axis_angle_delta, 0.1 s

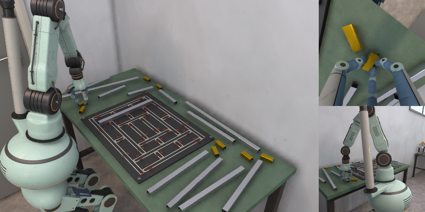R 194 197 13, 0 0 -100, -1 100 0, 19, tips 0 -23 148, 12 9 147, -12 9 147. Base. Camera -239 -1112 844, 49 67 -56, 79 -61 -3

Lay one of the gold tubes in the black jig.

position: 0.0 0.0 0.0; gripper: 0.4; thumb: 0.0 1.0 -0.3; index: -0.3 -0.8 -0.3; middle: 0.1 -0.7 -0.2
base: 0.0 0.0 0.0
